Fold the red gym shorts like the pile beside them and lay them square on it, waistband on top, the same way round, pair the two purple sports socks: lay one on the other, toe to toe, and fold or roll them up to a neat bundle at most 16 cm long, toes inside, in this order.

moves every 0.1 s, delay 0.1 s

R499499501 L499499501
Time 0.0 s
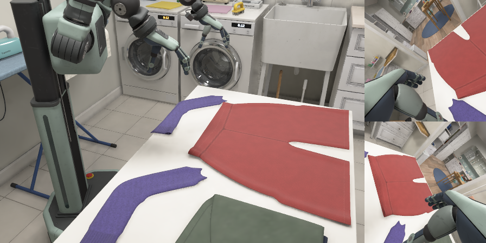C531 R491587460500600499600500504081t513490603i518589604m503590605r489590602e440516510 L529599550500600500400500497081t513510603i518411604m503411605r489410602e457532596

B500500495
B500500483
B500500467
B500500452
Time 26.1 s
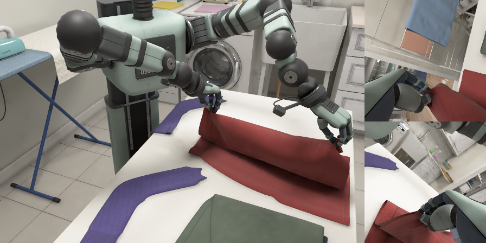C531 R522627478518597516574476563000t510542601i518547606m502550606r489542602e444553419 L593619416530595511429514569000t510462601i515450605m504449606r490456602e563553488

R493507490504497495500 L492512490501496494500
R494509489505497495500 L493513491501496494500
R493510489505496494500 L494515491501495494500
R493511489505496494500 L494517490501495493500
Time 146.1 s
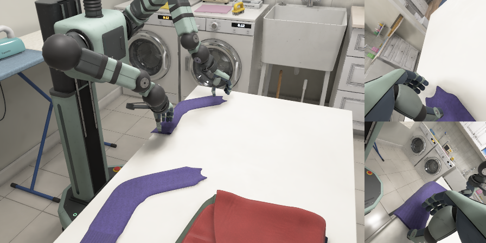C531 R484654500502600508525492596051t512507604i518570605m503571605r490571602e425569447 L540654562497600499407497462051t513492605i518429605m503429605r490429602e490547577

hold
R499500501 L499499501
hold
R499501501 L498501501
R499502500 L497503500
R499504500 L496505500500499501500
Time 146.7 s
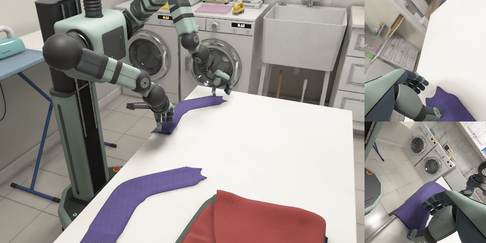C531 R483654500502600508525492596051t512507604i518570605m503571605r490571602e425570447 L540655562497600499407497462051t513492605i518429605m503429605r490429602e490548577

R499504500 L497505500
R499505501 L498505500
R499504501 L499505501
R499504501 L500504501
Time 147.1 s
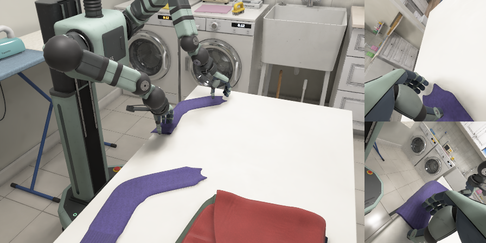C531 R483656500502600508525492596051t512507604i518570605m503571605r490571602e426570447 L539657561496600499408496461051t513492605i518429605m503429605r490429602e491549576

R499503501 L500503501
R500503501 L499503501
R500503501 L499503501
R499503501 L500503502
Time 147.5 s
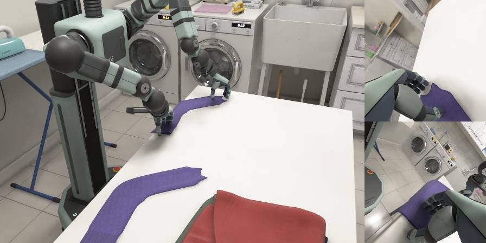C531 R483658500502600508525492596051t512507604i518570605m503571605r490571602e427571447 L539659561496600499408496462051t513492605i518429605m503429605r490429602e492550575

R499502501 L500503502
R499499501 L499499501
hold
Rt500501500
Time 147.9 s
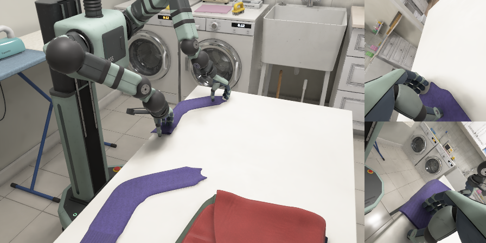C531 R483659500502600507525492596051t512507604i518570605m503571605r490571602e427572447 L539659561496600499408496461051t513492605i518429605m503429605r490429602e492551575

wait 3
L500500501
R500500501
R500501502 L500502501
R500502502
L500503501
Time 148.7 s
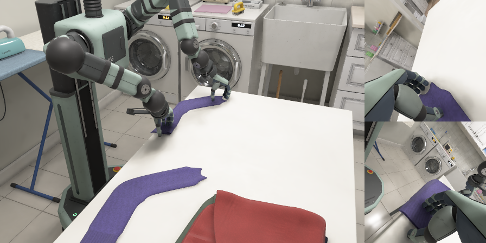C531 R483659500502600508525492596050t513508604i518570605m503571605r490571602e427572447 L539659561496600499408496462051t513492605i518429605m503429605r490429602e492551575

R499502501t500501500 L500503501
L499503501
hold
L499503501
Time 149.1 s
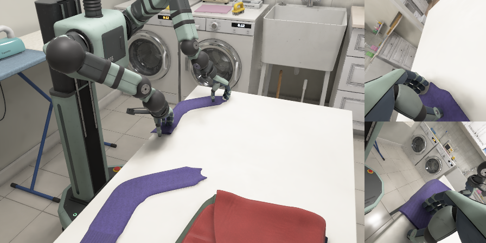C531 R483659500502600507525492596051t513507604i518570605m503571605r490571602e427572447 L539660561497600499408497461050t513492605i518429605m503430605r490429602e492552575

Lm501499500
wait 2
Rt500503500i500498500m500497500r500498500 L498503501t500497500i500503500m500501500r500502500
R500503502t500507500i500496500m500498500 L497503501499501501500t500493500i500504500m500502500r500505500
R500502503t501516499i500492500m500496500r500496500 L497502500t501484499i500509500m500504500r500506500
R500502504t502528495i499486498m500493499 L496502500t502474495i500515498m500508499r500505500
R500502504t502527494i499486497m500492498r500495500 L496503500t503467490i499521496m500512498r500505500
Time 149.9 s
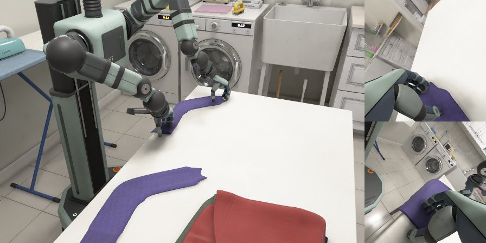C531 R483659500502600507525493596039t513514604i518565605m503568605r490568602e428572447 L539660561497600498408496462038t513484604i518434605m504432605r490434602e492551575

R500501503t499495501i500502500m500497500 Lt502474491i499519496m500513498r500507500
R500500503501500500500t498487503i501505501r500498500 L496501500t501489496i500510498r500509500
R500500504t499490503i501504502r500496500 L496501500t499502502i500503500m500505500r500509500
R499502503501500500500t500504500i500496500m500499500r500493500 L496501500499500501500t499504502m500502501
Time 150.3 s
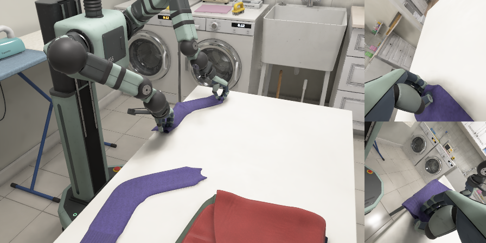C531 R484659502502600508525491596026t513524603i518561605m503564605r490564602e428572447 L538660561496600498407496462002t514461599i517448603m504446603r490442602e492551574

R500503502t501516496i499489498m500495499 L497502500t499509504i500499501m500499502r500501500
R500503503501500500500t502518495i499489498m500495499 L497503500t499513504i501496501m500498501r500498500
R500502504502500499500t503525489i500485495m500491498r500497500 L497503500500500502500t499513504i501494502m500497502r500497500
R500500503t502519490i500487495m500492498r500496500 L496503500t499508503i501496502m500499502r500499500
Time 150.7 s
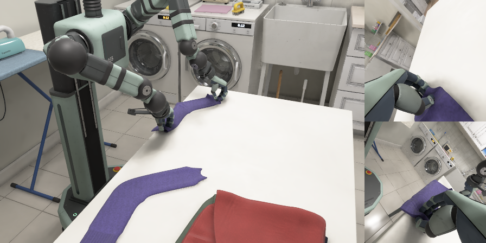C531 R484660502502600509525490596009t514535601i517552604m503560604r490558602e429573447 L537660560496600498408496462008t513468602i517449604m504446604r490445602e492551575

R500501502502500500500t502515493i500488496m500493499 L496503500t500502501i500497501m500499501r500503500
R500501503502500500500i499487495m500495499r500496500 L496503500499500502500t501490497i500503499m500502499r500505500
R500501503t502513493i499486495 L496503500t502478492i499511497m500506498r500505500
R500501504501500499500t502514493i499484495m501495499r500497500 L496502500t504471486i499517494m500509497
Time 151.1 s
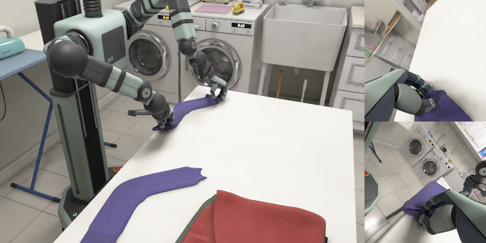C531 R484660503503599513525487596000t514542598i517552604m503552603r490553602e428574447 L536660560494600497408494462010t513469602i518447604m504446604r490447602e492551575

R500501503502500499500i500484494r500497500 L496501500500501501500t503479489
R500501503502500500500t503515492i500483494 L496502500t503481489i500514494m500506498r500502500
R500502503502500500500t503516491i499482493m500495498r500497500 L496502500499500502500t503481489m500506498
R499502503502500500500m500494498 L496502499t503480489i499515494r500502500
